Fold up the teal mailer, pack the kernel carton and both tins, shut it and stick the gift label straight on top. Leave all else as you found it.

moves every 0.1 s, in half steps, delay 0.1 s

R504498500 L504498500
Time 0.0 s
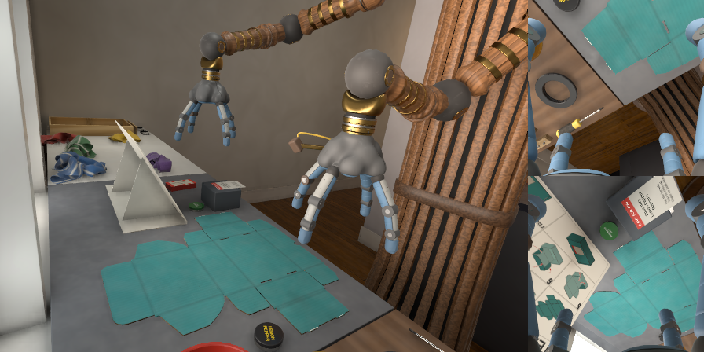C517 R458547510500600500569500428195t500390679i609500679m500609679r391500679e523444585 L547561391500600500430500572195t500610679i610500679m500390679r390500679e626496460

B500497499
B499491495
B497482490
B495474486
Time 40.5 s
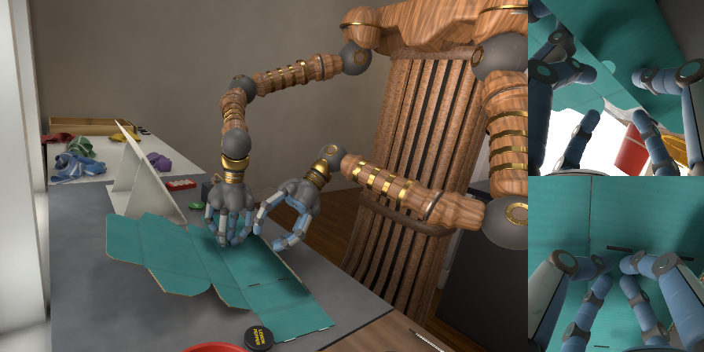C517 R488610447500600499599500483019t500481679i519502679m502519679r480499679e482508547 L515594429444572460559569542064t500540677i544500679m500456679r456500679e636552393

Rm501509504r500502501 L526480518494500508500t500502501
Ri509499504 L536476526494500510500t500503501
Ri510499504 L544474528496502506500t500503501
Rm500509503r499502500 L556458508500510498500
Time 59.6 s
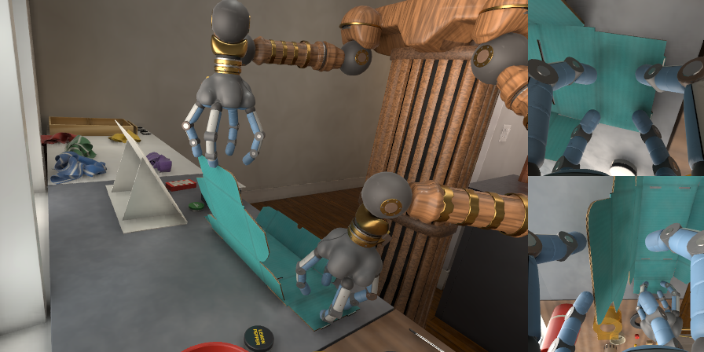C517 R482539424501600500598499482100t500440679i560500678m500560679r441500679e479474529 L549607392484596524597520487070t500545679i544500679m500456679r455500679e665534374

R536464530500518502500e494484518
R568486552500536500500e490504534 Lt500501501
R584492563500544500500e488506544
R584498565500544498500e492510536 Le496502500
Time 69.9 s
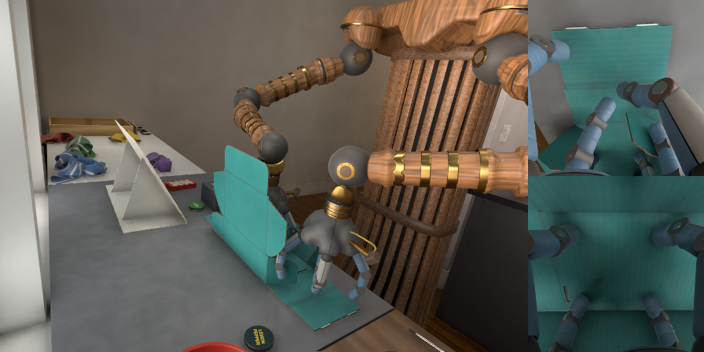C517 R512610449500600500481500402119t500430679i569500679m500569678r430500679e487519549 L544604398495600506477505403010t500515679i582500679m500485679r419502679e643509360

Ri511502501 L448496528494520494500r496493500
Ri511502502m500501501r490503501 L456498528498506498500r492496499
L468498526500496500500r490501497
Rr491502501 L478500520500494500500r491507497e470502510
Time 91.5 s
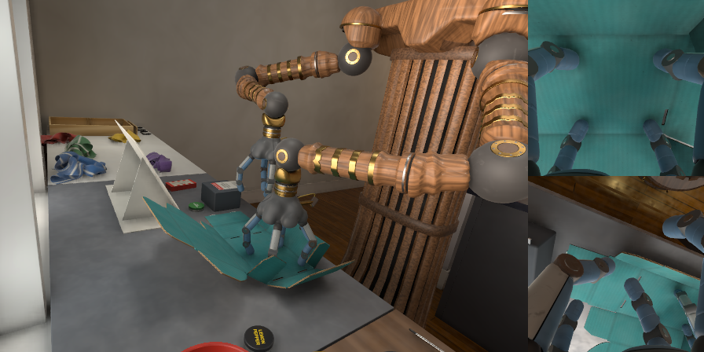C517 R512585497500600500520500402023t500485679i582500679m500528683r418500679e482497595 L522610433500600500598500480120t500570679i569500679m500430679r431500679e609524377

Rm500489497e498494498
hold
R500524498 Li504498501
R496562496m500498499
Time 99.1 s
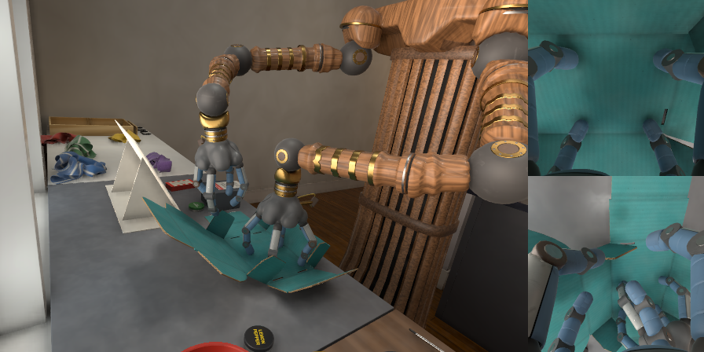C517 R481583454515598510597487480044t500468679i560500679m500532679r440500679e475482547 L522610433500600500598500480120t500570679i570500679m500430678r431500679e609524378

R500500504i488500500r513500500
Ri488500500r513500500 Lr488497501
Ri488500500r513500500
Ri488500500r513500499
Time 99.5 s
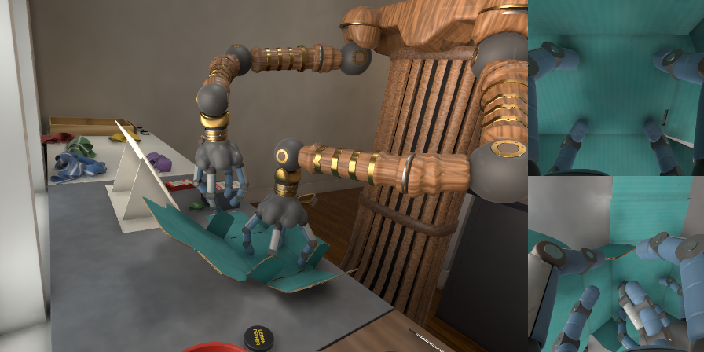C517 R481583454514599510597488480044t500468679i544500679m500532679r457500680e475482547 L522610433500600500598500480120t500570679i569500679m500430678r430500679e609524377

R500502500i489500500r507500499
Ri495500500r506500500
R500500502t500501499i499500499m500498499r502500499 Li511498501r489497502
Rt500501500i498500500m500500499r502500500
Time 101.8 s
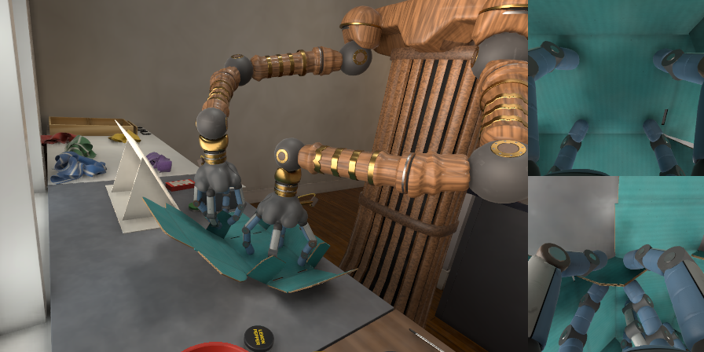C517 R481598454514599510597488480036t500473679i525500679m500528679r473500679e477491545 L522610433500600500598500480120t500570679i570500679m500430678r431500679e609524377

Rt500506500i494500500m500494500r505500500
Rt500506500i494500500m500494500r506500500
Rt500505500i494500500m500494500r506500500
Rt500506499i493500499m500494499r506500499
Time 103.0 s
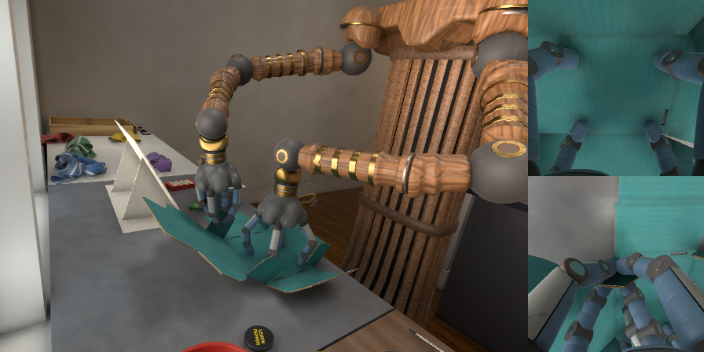C517 R481598454514599510597488480005t500488680i515499679m500513680r484501679e477491545 L522610433500600500598500480120t500570679i570500679m500430678r429500679e609524377

Rt500525481i462501470m501463470r537499471
Ri464501471r536499472 Li512499501
Ri464501472
Rr535498473 Lr490498501
Li511499501
hold
Lr490499501
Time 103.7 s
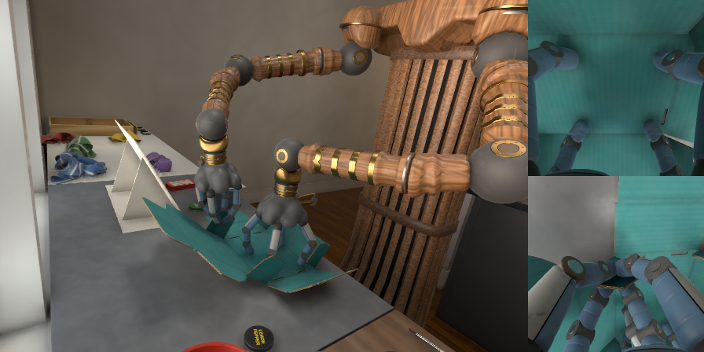C517 R481598454514599509597488480001t500490677i511499678m499510678r488501678e477491545 L522610433499600500598500480120t500570679i570500679m500430678r430500679e609524377

R508496498
R516494496 Lr491499501
R518494500500500502500 Li511498501
R520496508496500504500
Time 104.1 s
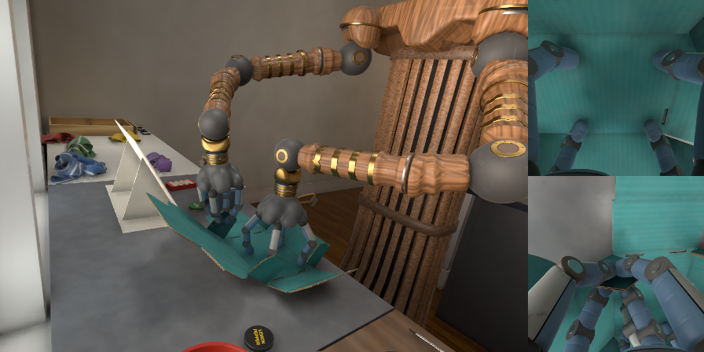C517 R483598454514599509597488480001t500490677i511499677m499510678r488501678e477491545 L522610433499600500598500480120t500570679i570501679m500430678r430500679e609524377

R532502520490500514500i465501473r535498473
R542508528486500522500e492488538 Lr491498501
R538510524488500518500e494490528
R526510516494498508500t500524483m503464470r534498474 Li510497501
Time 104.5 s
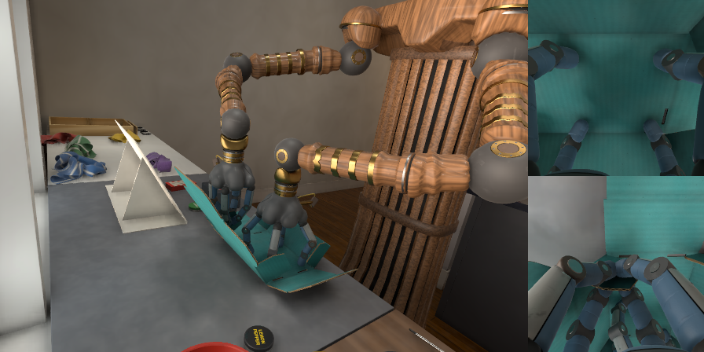C517 R488598457501600501598499480001t500490677i510499677m498510678r488501677e476489551 L522610433499600500598501480120t500570679i571501679m500430678r429500679e609524377

R516508506498498500500
hold
Ri465501472m504464470 Lr492499501
Li508496501
L504512500t500503500i511496501m500497500r489499501
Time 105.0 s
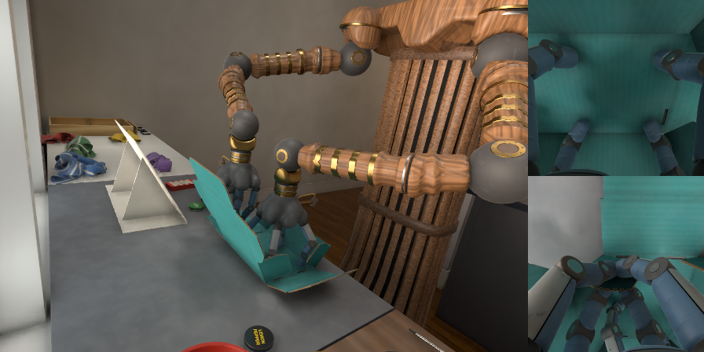C517 R489599458498600498598502480001t500490677i510499677m498510678r488501677e475488554 L522610433500600500598500480120t500570679i571501679m500430678r429500679e609524377

L504472500t500509500i518496500m500491500r482499500
L506424500t500514500i525497499m500486500r474499499e494466484
L522390502t500516500i515501499m500483500r484500498e502452472
Rm505463470r533497475 L542384502500502500500t500518500i510503499m500482500r490501499e516452466
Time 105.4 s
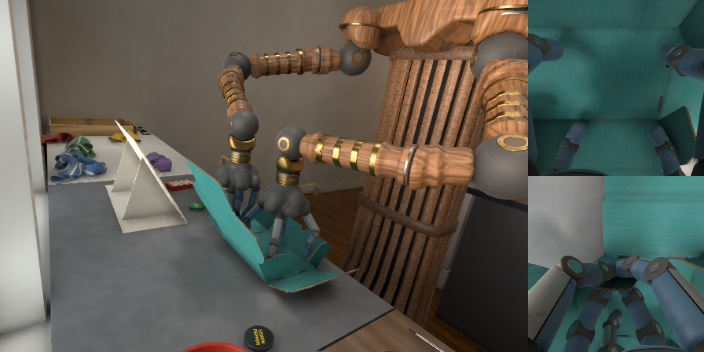C517 R489599458498600498598502480001t500490677i510499677m499510678r489501677e475488555 L523603433500600500598500480136t500579679i588497679m500423679r413499679e609521375

R510508506502500500500 L560392492500512500500t500515500i504503500m500485500r495501500e532454462
R512510508500500502500 L568404474500524502500e552450456
R512512508500500502500i464501471 L576440450502542504500t500503500e582454451
R512512508500498502500 L580474432502558504500e606458451
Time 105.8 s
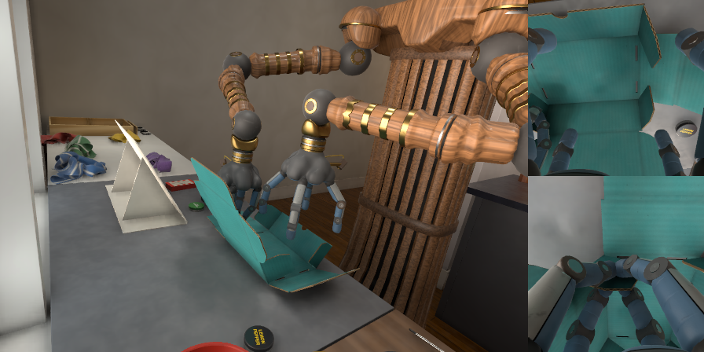C517 R490599459496600497598503480001t500490677i510499677m499510678r489501677e475488555 L535578430497600500595503468175t500598679i598500678m500403679r402500678e617510366

R512512506500500502500 L578496422500566506500t500499500r501500500e618460457
R512514506500500502500 L574504422500566508500e620460467
R512514508500500500500i464501470m506464470r533497476 L574506422500566508500e622458475
R512516510500498500500 L574506422500566508500
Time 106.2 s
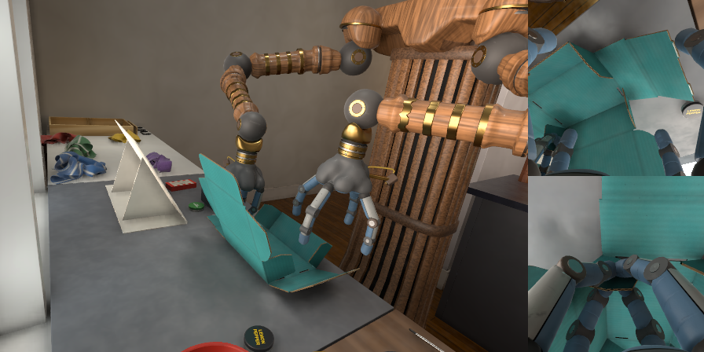C517 R491599459493600495598506480001t500490677i510499677m499510678r489501677e475488556 L551577413491600503568508427175t500598679i598500678m500403679r402500678e643501357

R512516510500498500500 L570506424500564508500
R510516508500500500500t500523484r532496477 L568504426500562506500
R510516508500500500500i463501469m507464470 L566504428500560506500
R510516508500498500500 L564508430500560508500e584448505
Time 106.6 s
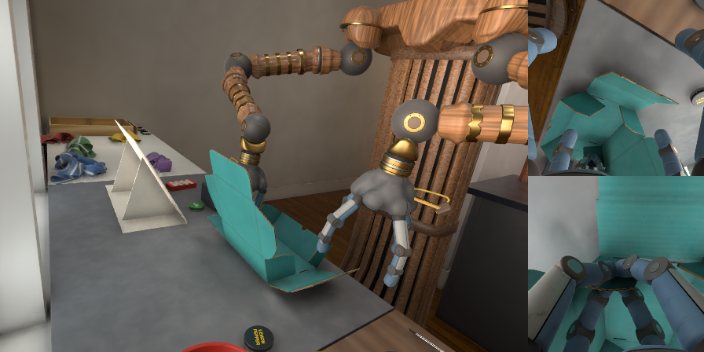C517 R492600460490599494598508480001t500490677i510499677m499510678r489501677e475488557 L565578398488599507530511405175t500597679i598500678m500403679r403500678e669492355

R510518508500498500500 L562528432500558508500e568454508
R508518506500500500500i465501472r531496478 L558552436500554508500e554480512
R508520506 L540584458500536504500
R506520504502500498500 L518606482498516502500
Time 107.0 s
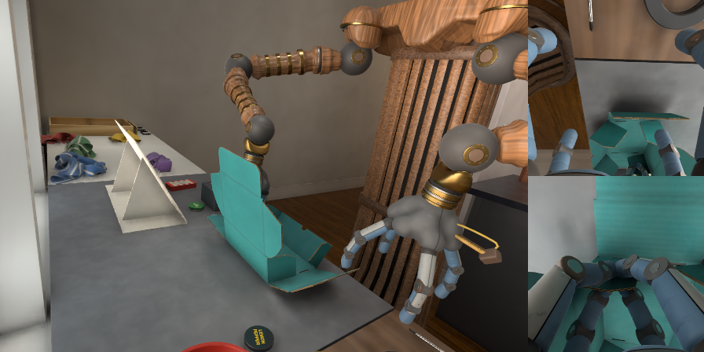C517 R494601460487599491597511480001t500490677i510499677m499510678r489501677e476489558 L579587381486598514483512402175t500597679i598500678m500403679r403500678e686483357

L502584498
Rt500523483m501464471r536499472 L498534504
hold
L500498504
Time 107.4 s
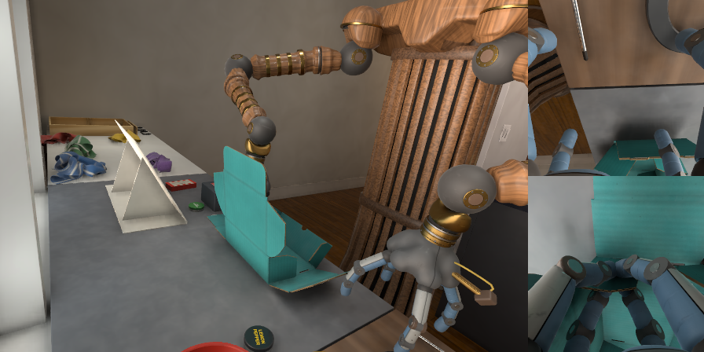C517 R494602461487599491597511479000t500490677i510499677m498510678r489501677e476490558 L580601380486598514479511403175t500597679i598500678m500403679r403500678e686492359

R502516502
L498500504
R502518502 L486498526
R502518504 L474498550500502500500
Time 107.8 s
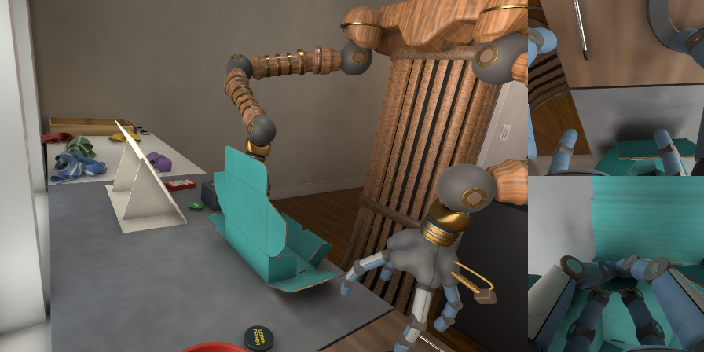C517 R494602461487599491597511479000t500490676i510499677m498511678r489501677e476490558 L580601380486598514479511403175t500597679i598500678m500403679r403500678e686492359

R502520504 L478496546500502508500
R502520504 L488490532498500516500
L492484530496500524500
L486480538496502528500
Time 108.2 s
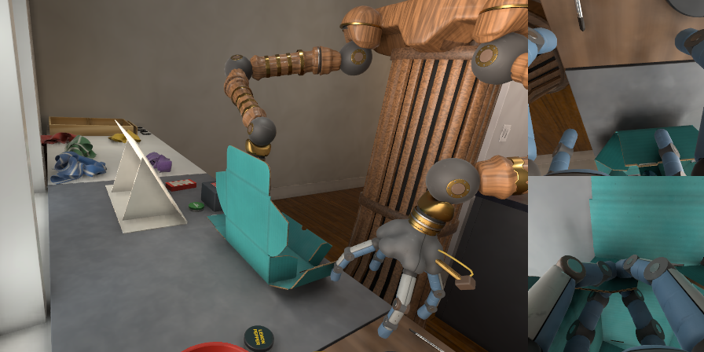C517 R494602461487599491597511479000t500490676i510499677m498510678r489501677e476490558 L576599389479597513478508403175t500597679i598500679m500403679r403500679e686496360

L474480548494504532500
L466482556490504532500
R500516502 L460486568486500530500
L456490574482498526500
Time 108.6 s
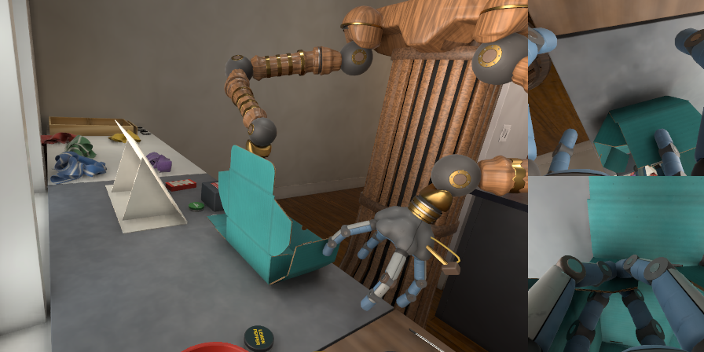C517 R495602461487599491597511479000t500491676i510499677m498511678r489502677e476491558 L569595400458590508475497403175t500597679i598500679m500403679r403500679e696504366

L456496572480498520500
L458504564482496514500r499499500e472596544
L462510556486496508500r499499501e466584538
L468512548490498504500r498499501
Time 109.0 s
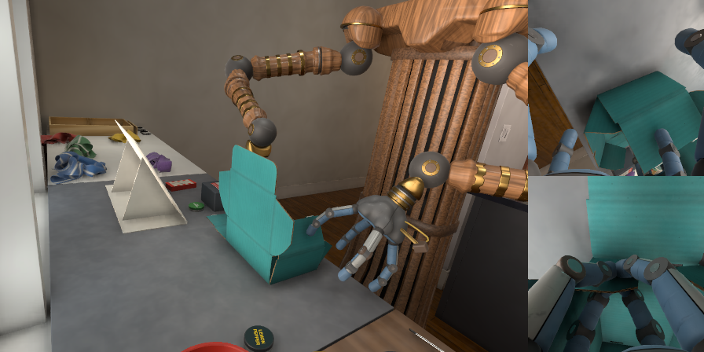C517 R495603461487599491597511480000t500491676i510499677m498511678r489502677e476491558 L560595414446584496478482404175t500597679i598500679m500403679r403500679e694523375

L482510530
hold
hold
L500502502500500500500r500498499
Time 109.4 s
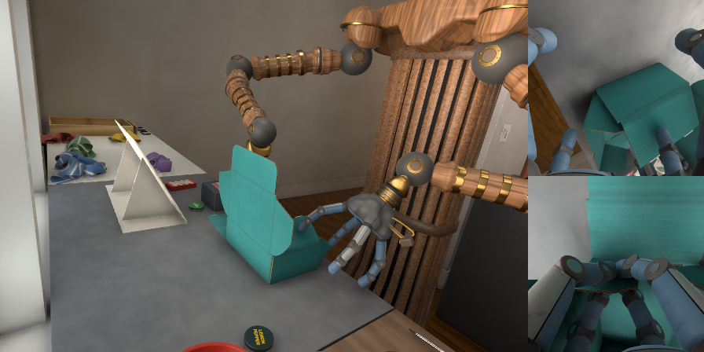C517 R495603461487599491597511480000t500491676i510499677m498511678r489502677e476491558 L557596419445583493479478405175t500597679i598500679m500403679r402501680e689532379

hold
Lt500498500i497500500m500502500
L496500506500498500500t500492500i491500500m500508500r506499500
L494498512500494502500t500489500i487500500m500512500r512499500
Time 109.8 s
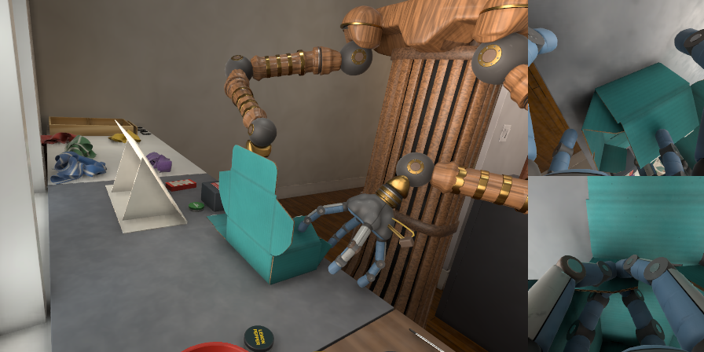C517 R495603461487599491597511480000t500491676i510499677m498511678r489502677e476491558 L557596419444583493480478404174t500597679i597500678m500403679r402501679e690532379

L492498512498494504500t500490500i487500500m500512500r513499500
L490500512498496504500t500494500i487500500m500512500r513499500
L490502510498496504500t500496500i494500500m500511500r514499500
L490502510498496504500t500496500i494500500m500501500r512499501
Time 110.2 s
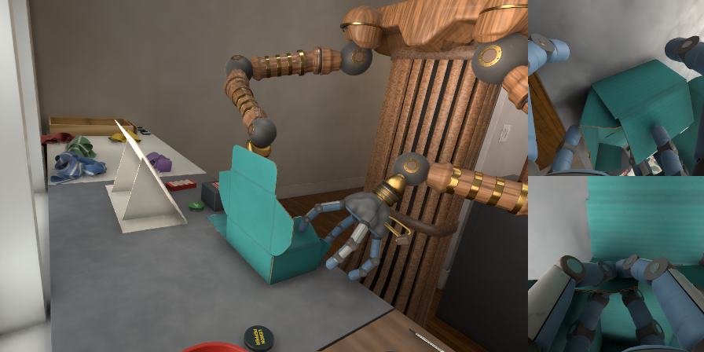C517 R495603461487599491597511480000t500491676i510499677m498511678r489502677e476491558 L554596421442581491485478404147t500585679i580500678m500418679r414502678e689536382

L490500510500496504500t500494500i496500500r507498501
L490500508500496504500t500492500r506498501
L490500508498496504500t500498500i491500500m499512500r509498500
L488498510498496504500t500490500i477500498m499529498r523499498
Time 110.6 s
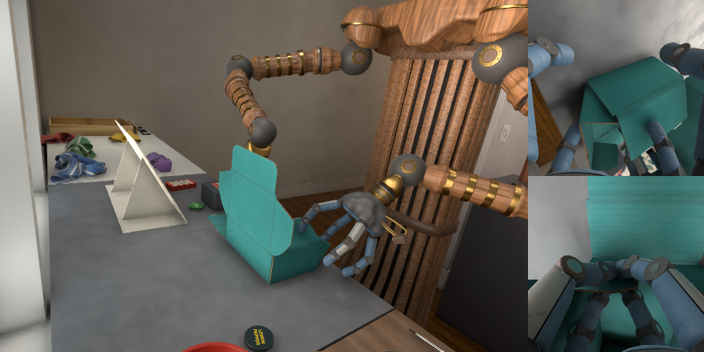C517 R495603461487599491597511480000t500491676i510499677m498511678r489502677e476491558 L552596422439578488489477403140t500577679i576500678m501418679r424501679e689540385

Lt500480498i462500493m499543493r537499493
Lt500499500i507500501m500497500r495498500
L500502500m499482501r482496501
Lm498473502r472495503
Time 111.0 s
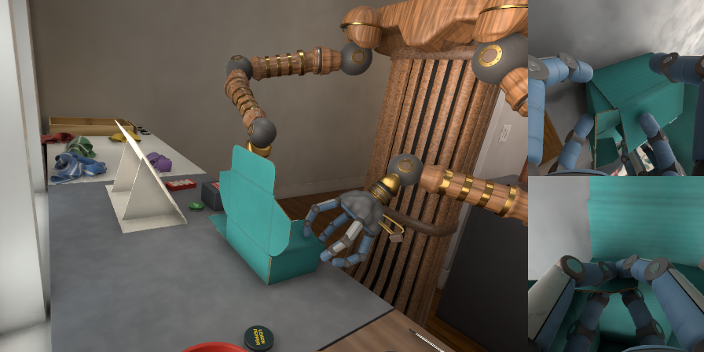C517 R495603461487599491597511480000t500491676i510499677m498511678r489502677e476491558 L551595423438577487491476403108t500568679i557500678m501440678r441504677e688542387

Lm499489500r480495501
Lm500499500r488496500
Lm500503500r494497500
Lr499497500
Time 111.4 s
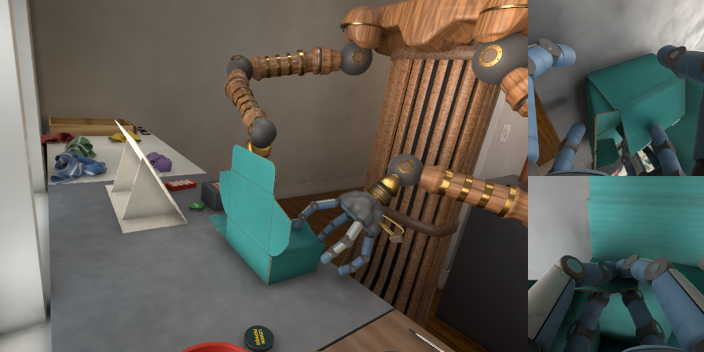C517 R495603461487599491597511480000t500491676i510499677m498511678r489502677e476491558 L551596423438577487491476403133t500575679i575500679m500423679r416500679e688542387

Lt500498500i498500500m500502500r498499500
L494500498t500492500i493500500m500507500r507500500
L488500494498502502500t500489500i488500500m500512500r512501500
L486500498498500504500t500489500i488500500m500512500r512501500e494510506
L490498504t500488500i488500500m500512500r513500500e496516512
